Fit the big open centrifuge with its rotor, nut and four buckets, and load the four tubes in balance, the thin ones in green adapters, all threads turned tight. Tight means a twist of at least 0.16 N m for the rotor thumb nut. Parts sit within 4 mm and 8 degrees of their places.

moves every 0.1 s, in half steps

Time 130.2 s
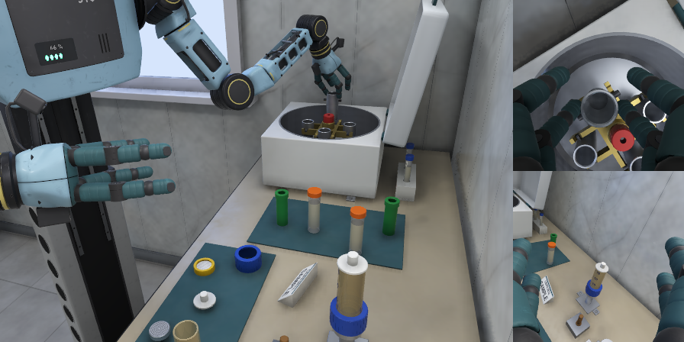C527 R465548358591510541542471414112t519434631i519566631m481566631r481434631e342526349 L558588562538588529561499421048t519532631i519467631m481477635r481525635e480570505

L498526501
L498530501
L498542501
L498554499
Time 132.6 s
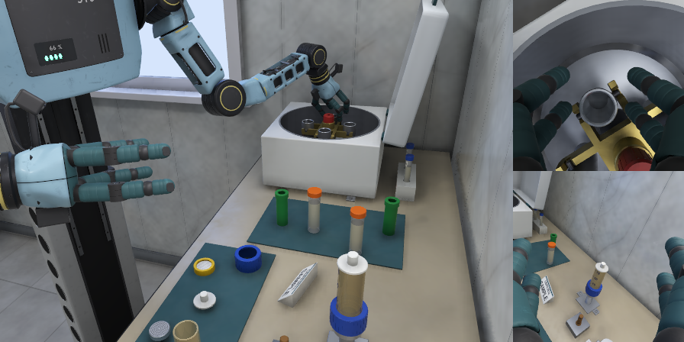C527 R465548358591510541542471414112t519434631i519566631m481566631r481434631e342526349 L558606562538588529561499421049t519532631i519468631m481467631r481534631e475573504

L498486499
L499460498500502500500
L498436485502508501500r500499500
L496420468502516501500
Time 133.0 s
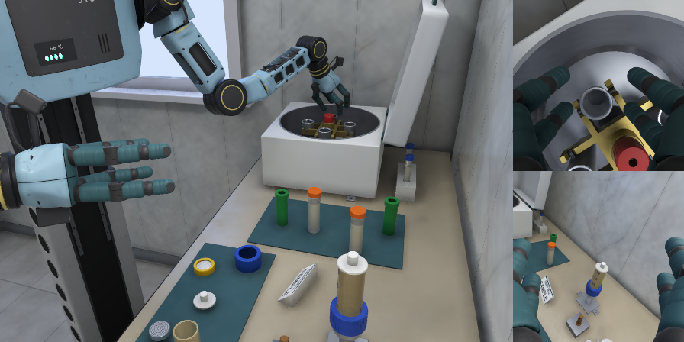C527 R465548358591510541542471414112t519434631i519566631m481566631r481434631e342526349 L558599561539588528559500420048t519532631i519468631m481468631r481533631e476573504

L496428445502526501500e498502493
L495446424500536500500
L495470410500542500500
L495484401500546500500
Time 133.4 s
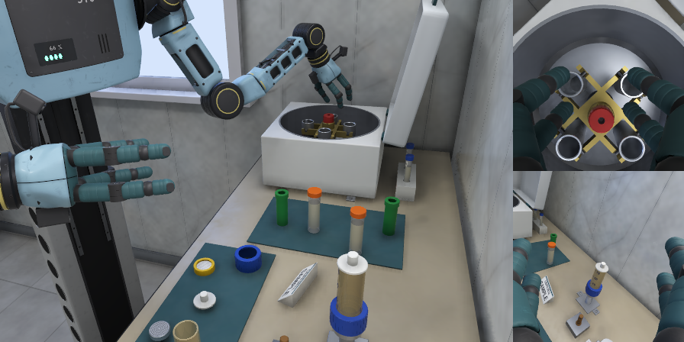C527 R465548358591510541542471414112t519434631i519566631m481566631r481434631e342526349 L557591548544587521542500409048t519532631i519468631m481468631r481532631e474574501

L496494400500548500500
L496500400498548499500
L494502399498548499500
L494504399498548499500
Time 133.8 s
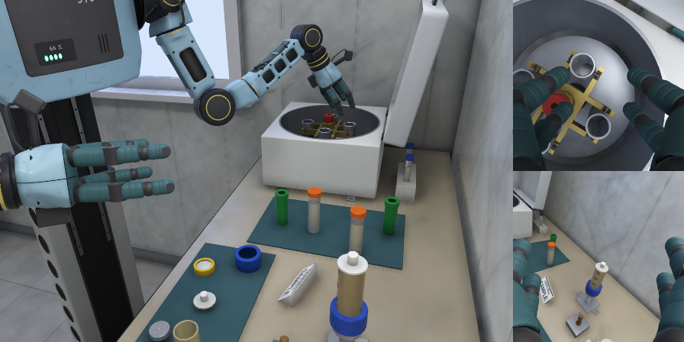C527 R465548358591510541542471414112t519434631i519566631m481566631r481434631e342526349 L557591530548587508516501401048t519532631i519468631m481468631r481532631e469576497

L494504399498548499500
L494504399498548499500
L494506399498548499500
L492506398498548499500e481504493
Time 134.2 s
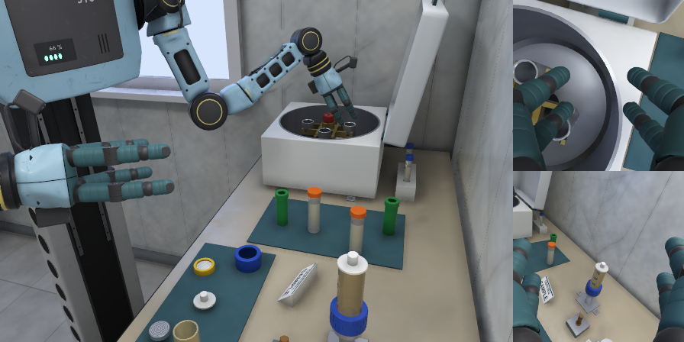C527 R465548358591510541542471414112t519434631i519566631m481566631r481434631e342526349 L556591515549587496491500400048t519532631i519468631m481468631r481532631e465577494

L494506399498548499500
L493506401498548499500
L494510399498548499500
L492514398498548499500
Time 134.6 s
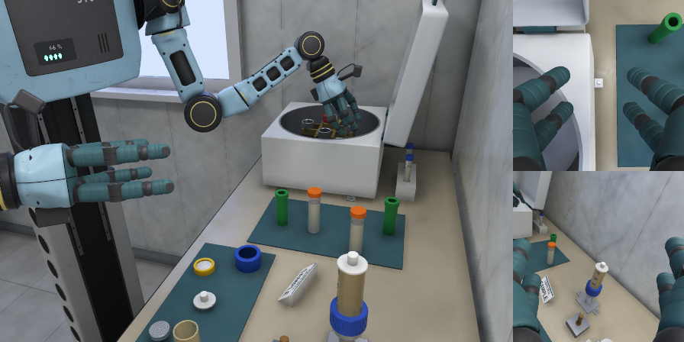C527 R465548358591510541542471414112t519434631i519566631m481566631r481434631e342525349 L555593495545587481461500408048t519532631i519468631m481468631r481532631e463578493

L492520398498548499500
L494528399498548499500
L502534399498544499500
L521540398498538499500
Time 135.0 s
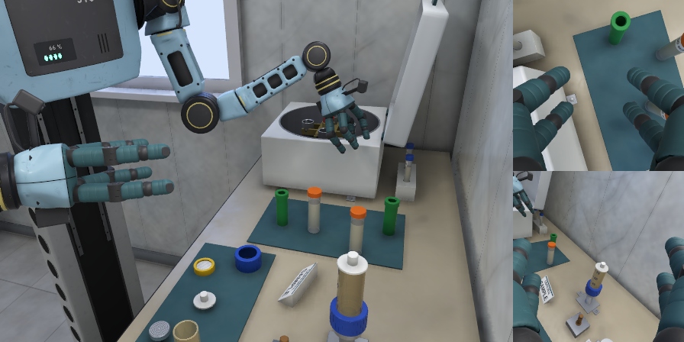C527 R465548358591510541542471414112t519434631i519566631m481566631r481434631e342525349 L555598477539587469438500422048t519532631i519468631m481468631r481532631e462578491

L543542400498528499500
L565542405
L572536418
L563528434
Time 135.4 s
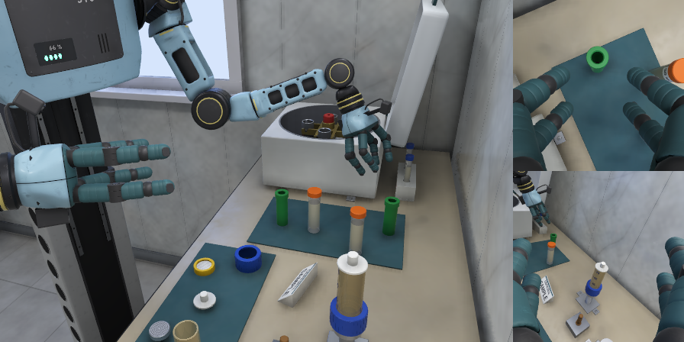C527 R465548357591510541542471414112t519434631i519566631m481566631r481434631e342525349 L565605461535587465430499428048t519532631i519468631m481468631r481532631e470574486

L545518456
L524508480
L510502494
hold
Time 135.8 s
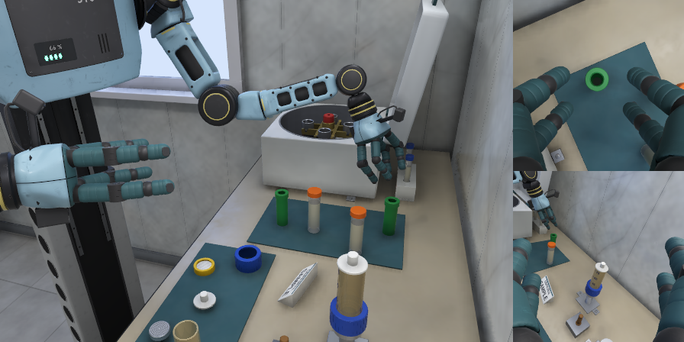C527 R465548358591510541542471414112t519434631i519566631m481566631r481434631e341525349 L569607457536587465431500428048t519532631i519468631m481468631r481532631e474571484

hold
hold
hold
hold
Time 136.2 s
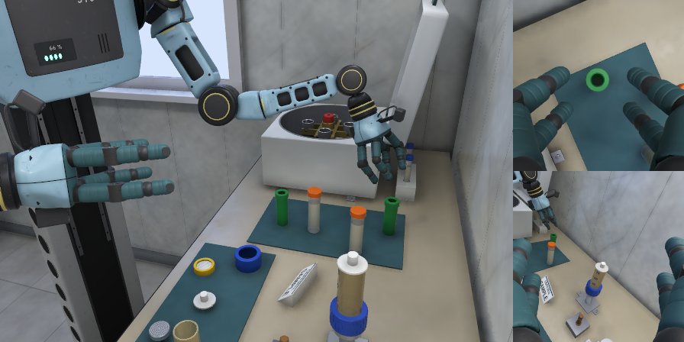C527 R465548357591510541542471414112t519434631i519566631m481566631r481434631e342525349 L569607457536587465431500428048t519532631i519468631m481468631r481532631e474571484

L499500502
hold
hold
hold
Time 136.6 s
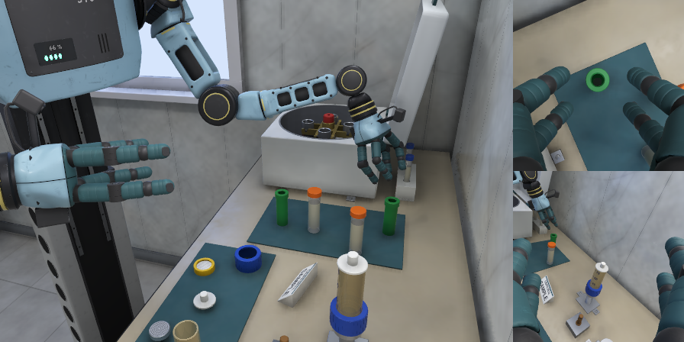C527 R465548358591510541542471414112t519434631i519566631m481566631r481434631e342525349 L570607457536587465431500428048t519532631i519468631m481468631r481532631e475571484

hold
hold
hold
hold
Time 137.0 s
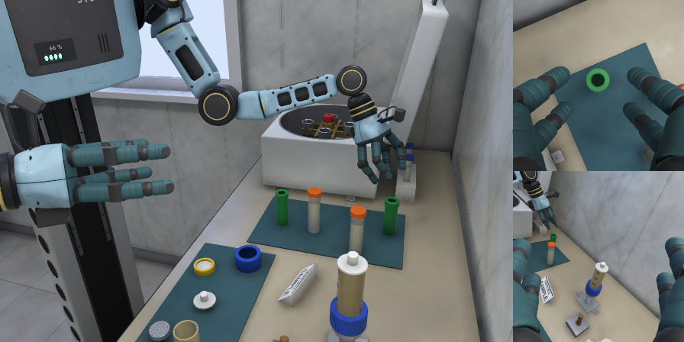C527 R465548358591510541542471414112t519434631i519566631m481566631r481434631e342525349 L570607457536587465431500428048t519532631i519468631m481468631r481532631e475571484

hold
L510512492
L521528483
L530544475
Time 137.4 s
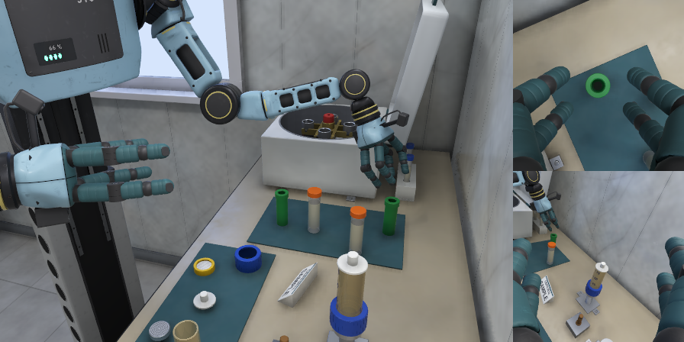C527 R465548358591510541542471414112t519434631i519566631m481566631r481434631e342525349 L572610455536587465431500428048t519532631i519468631m481468631r481532631e476570484

L530552475
L522552481
L511548490
L503540497
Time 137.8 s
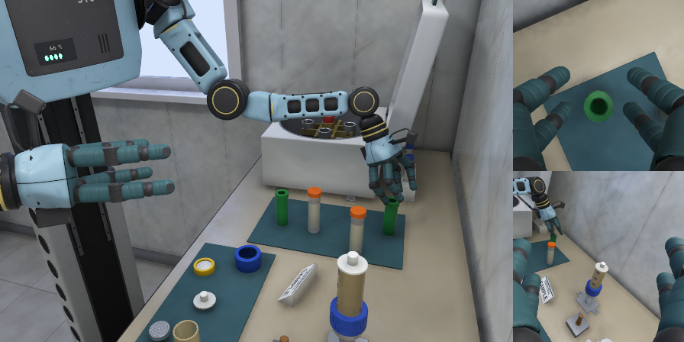C527 R465548357591510541542471414112t519434631i519566631m481566631r481434631e342525349 L575618452535587465431499428048t519532631i519468631m481468631r481532631e480568483

L498534501
L498522501
hold
hold
